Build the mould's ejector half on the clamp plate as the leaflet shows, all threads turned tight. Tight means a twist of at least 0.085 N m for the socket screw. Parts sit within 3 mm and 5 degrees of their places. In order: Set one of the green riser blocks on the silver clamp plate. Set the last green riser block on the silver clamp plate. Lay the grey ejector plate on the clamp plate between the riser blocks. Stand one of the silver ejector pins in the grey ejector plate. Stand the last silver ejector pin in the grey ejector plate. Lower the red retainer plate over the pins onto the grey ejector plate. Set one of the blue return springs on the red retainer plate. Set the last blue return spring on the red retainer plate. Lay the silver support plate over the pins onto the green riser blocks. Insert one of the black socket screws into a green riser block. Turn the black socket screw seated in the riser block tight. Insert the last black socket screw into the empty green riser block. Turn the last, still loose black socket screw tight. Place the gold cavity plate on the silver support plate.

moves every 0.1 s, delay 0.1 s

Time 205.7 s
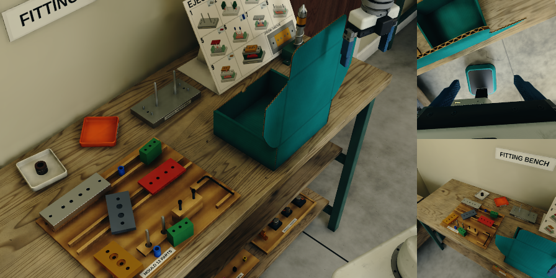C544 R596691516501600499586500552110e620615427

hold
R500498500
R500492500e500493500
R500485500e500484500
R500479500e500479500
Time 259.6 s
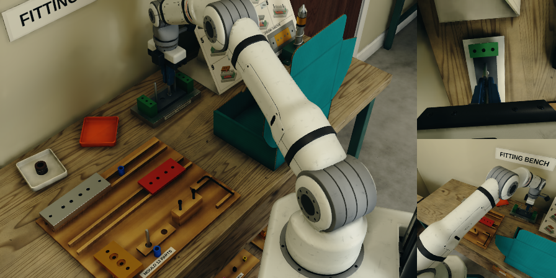C544 R474747561500600500574500433006e515648487

R500500500
hold
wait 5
R500499500
R500498500
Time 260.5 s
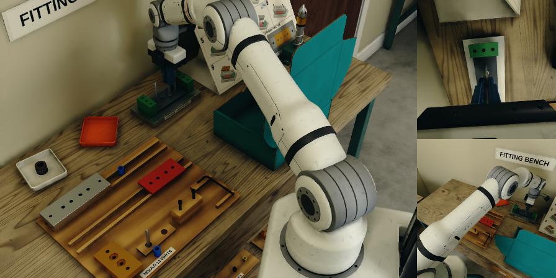C544 R474747561500600500574500433006e515648487

hold
R501500499
R501502499
R500503500
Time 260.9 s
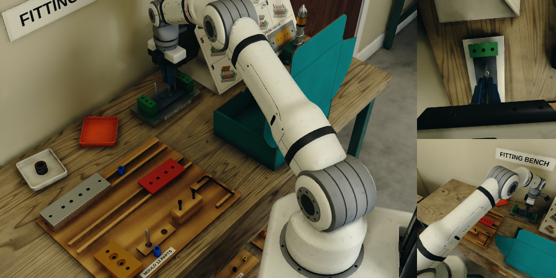C544 R474747560500600500574500433006e515648487

R500503500
R500500500
hold
hold
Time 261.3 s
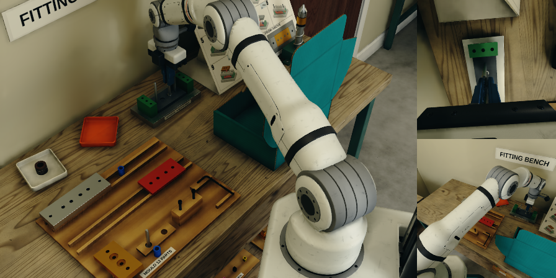C544 R474747560500600500574500433006e515648487

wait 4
R500499500
hold
R500498500
hold
R500501500
R500503500
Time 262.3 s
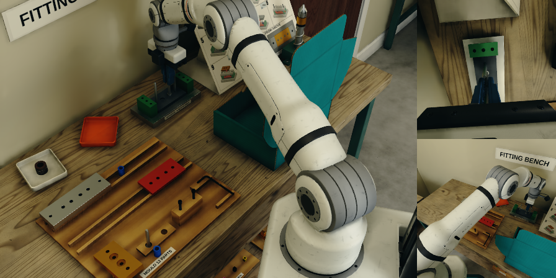C544 R474747560500600500574500433006e515648487

R500503500
R500504500
R500500500
hold
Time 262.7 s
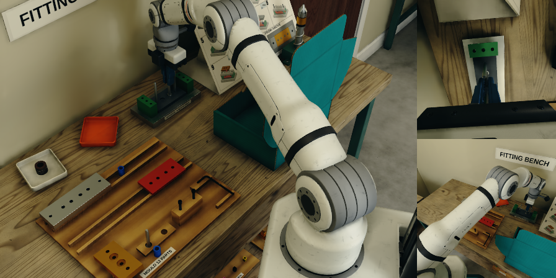C544 R474747560500600500574500433006e515648487

hold
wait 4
R500499500
hold
R500498500
